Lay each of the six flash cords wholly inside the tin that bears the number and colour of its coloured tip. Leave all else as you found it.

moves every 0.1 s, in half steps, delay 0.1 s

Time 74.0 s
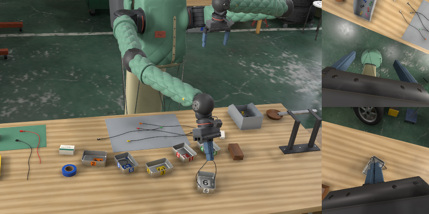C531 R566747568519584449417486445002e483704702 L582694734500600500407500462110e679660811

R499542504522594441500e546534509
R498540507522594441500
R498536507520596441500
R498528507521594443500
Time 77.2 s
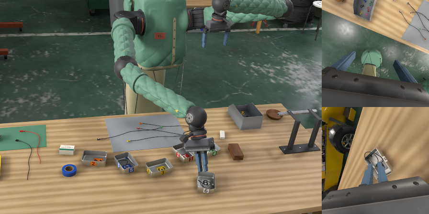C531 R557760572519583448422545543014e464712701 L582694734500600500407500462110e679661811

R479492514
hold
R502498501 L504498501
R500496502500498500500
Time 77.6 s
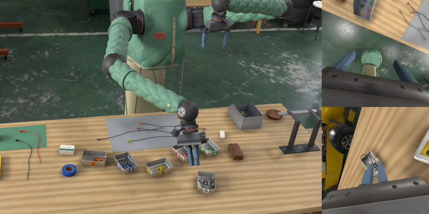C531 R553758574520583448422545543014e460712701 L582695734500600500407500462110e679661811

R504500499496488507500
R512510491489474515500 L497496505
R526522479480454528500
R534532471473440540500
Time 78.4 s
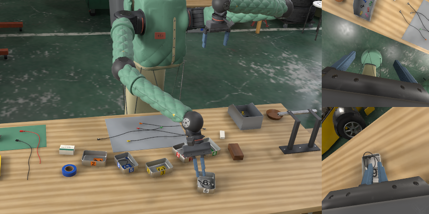C531 R561766566521579442402521492014e474717701 L582695734500600500407500462110e679661811

R509528485
R504518491500500500497
R500504498
R499498504
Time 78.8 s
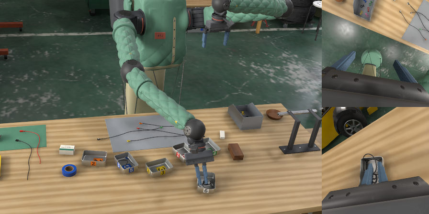C531 R562772562521579442402520491014e483720703 L582695734500600500407500462110e679661811

R495494505500502500497
hold
R498494509500500500497
R498494509
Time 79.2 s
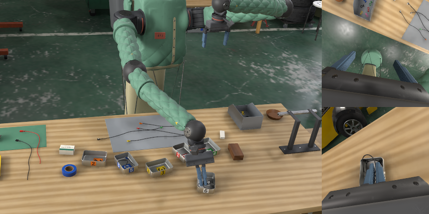C531 R562773562521579442402520491002e484720703 L582694734500600500407500462110e679661811

hold
hold
R497494513502500500500
R499494521504500501500
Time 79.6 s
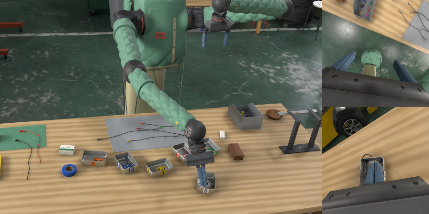C531 R562773562521579442402520491002e483720703 L582695734500600500407500462110e679661811

R501496531511500503500
R503498538516500504500
R506500542516500504500
R505500536514500505500
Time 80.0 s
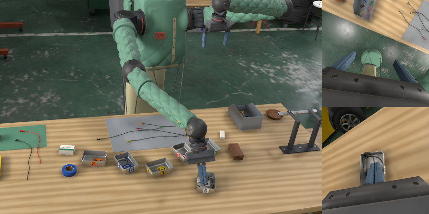C531 R563773567520583448402518493002e483719703 L582694734500600500407500462110e679661811

R504500526511500503500
R502500516507500502512
hold
hold
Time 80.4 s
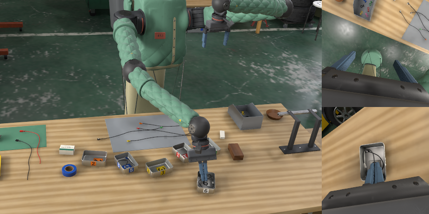C531 R564774571517588455401516494013e484719703 L582695734500600500407500462110e679661811

hold
R496490507
R494472518e513490501
R488448526
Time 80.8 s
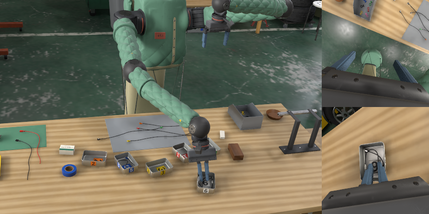C531 R564774572517588455401516494014e481717702 L582695734500600500407500462110e679661811

R476428520
R467422510
R464434505
R468448504
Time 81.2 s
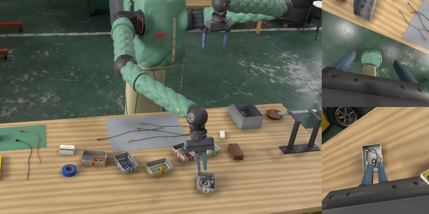C531 R560762575517587455401516494014e472712701 L582694734500600500407500462110e679661811

R476468502
hold
hold
R501496504
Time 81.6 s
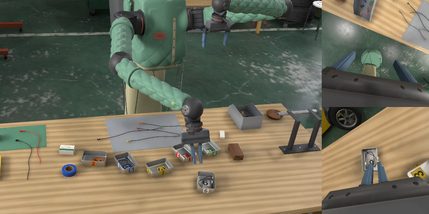C531 R555755574517588455402516494014e468709701 L582695734500600500407500462110e679661811

hold
hold
R495498520501492504500
R490500542502482510500e487504499
R482504575504468517500e458500498
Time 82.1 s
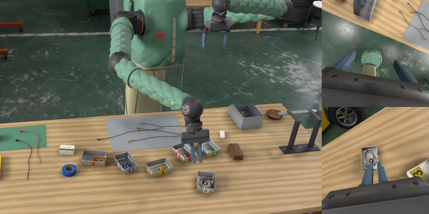C531 R554756578517588457402513488014e463709701 L582695734500600500407500462110e679661811

R478504602506456525500e440498500 Le498506490
R474508620507448529500e433498504
R475510624509444529500
R476508628511440528500
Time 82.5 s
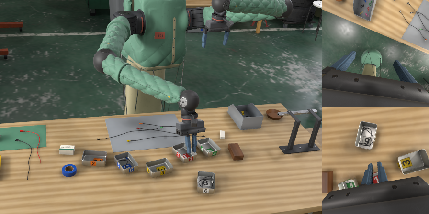C531 R550758601513593466411496455014e444706702 L582695734500600500407500462110e679661811

R476508628513440526500e449504509
R474510628514440523500e456500507
R474510628514440523500e459500510
R474508628516440521500e463500509
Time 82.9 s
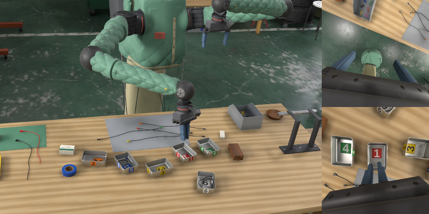C531 R545760624509597477435488425014e433705704 L582694734500600500407500462110e679661811

R474510628515440519500e465508509
R476504628516438517500e469506508
R475510630518438514500e471508509 Le500512492
R477508621517440512500e473506509
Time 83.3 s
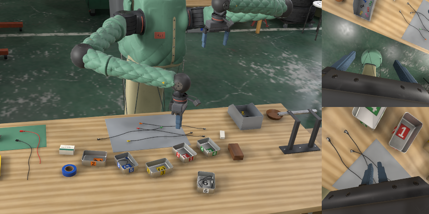C531 R539762650504599489476491403014e422705707 L582694734500600500407500462110e679660811

R477508607515448511500e479510507
R488500575512464505500
R493500547509478502500
R498498523
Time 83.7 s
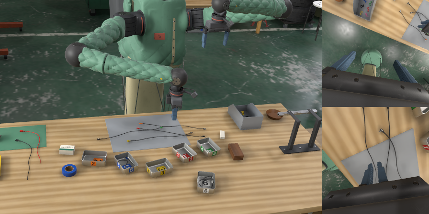C531 R535764670501600499510499400014e414705709 L582694734500600500407500462110e679662811

hold
R501496504500500502500
hold
hold
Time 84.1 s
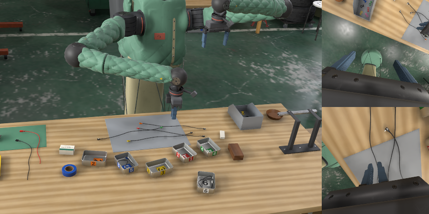C531 R535764671500600500511500401014e414705709 L582695734500600500407500462110e679662811

R502522501500494500500
R502548501500488500500
R502558501
R500548502e515520494
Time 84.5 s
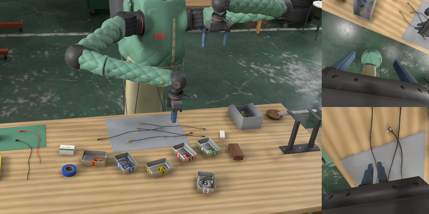C531 R535771671500600500516500401014e415708709 L582694734500600500407500462110e679662811

R500532502e513512495
R500512502498500500497e510510498
R501504504
R501498504500500500497
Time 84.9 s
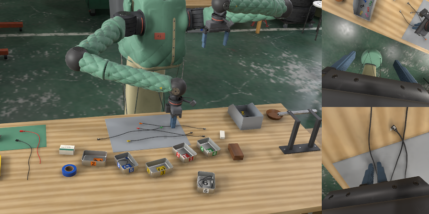C531 R535777671500600500516500401011e415710709 L582694734500600500407500462110e679662811

hold
R500498502500500500497
hold
R500494502
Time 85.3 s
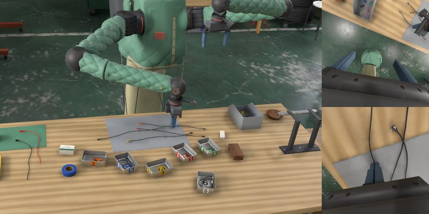C531 R535777671500600500516500401002e415710709 L582695734500600500407500462110e679661811

R500474502
R500448502
R501416504
R501396504e510460498
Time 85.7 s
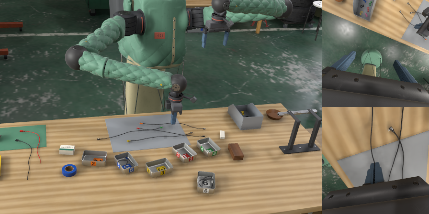C531 R535768671500600500516500401002e415707709 L582695734500600500407500462110e679661811

R502386501e514458497
R500396502e516464496
R500424502e516476496
R500448502e514484497
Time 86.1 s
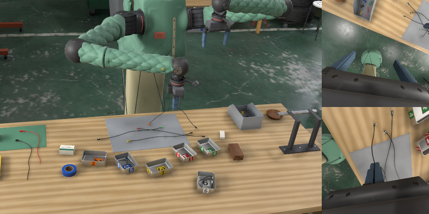C531 R535747671500600500516500401002e415698710 L582694734500600500407500462110e679661811

R501470504e512492497
R502472501
R498478500500504500500
R493474498500508500500
